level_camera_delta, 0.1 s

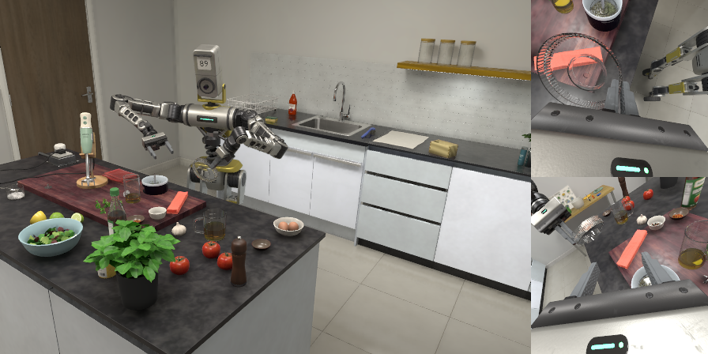R -463 622 1898, 56 40 -72, -82 15 -56, 75. L -218 653 1836, -59 78 22, 43 7 90, 6. Base. Camera 831, 1 36 93, 100 -3 0

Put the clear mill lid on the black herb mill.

R514482513486480488507 L486479533513496527494
